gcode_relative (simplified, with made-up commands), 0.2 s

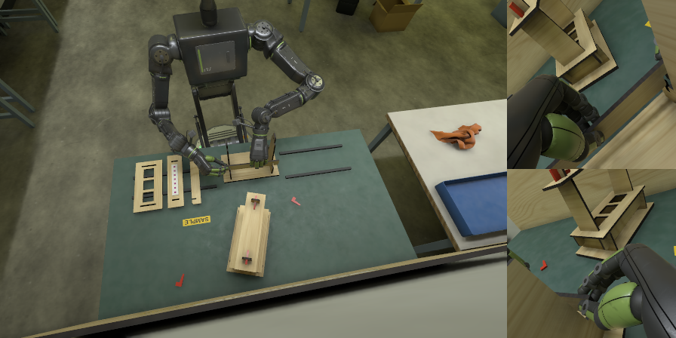R 503 -74 114, 9 87 -48, 99 -11 0, 0, tips 15 39 124, 24 54 126, 6 54 125, -10 40 60, -21 40 54. L 520 56 113, 7 -3 -100, -94 34 -8, 0, tips 15 -39 124, 22 -55 126, 3 -52 125, -12 -49 122, -28 -50 109. Base. Camera 987 -120 1050, -42 16 -89, 28 96 4

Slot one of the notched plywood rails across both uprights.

T1 G91 G1 X1.0 Y0.0 Z-2.0 A0.0 B-0.4 C0.5 S0.5
T1 M100 (ring) 0.1 1.0 -1.5
T1 M100 (little) 0.0 0.5 -1.4
T2 G91 G1 X0.3 Y-0.1 Z-1.3 A0.0 B-0.5 C0.6 S0.0
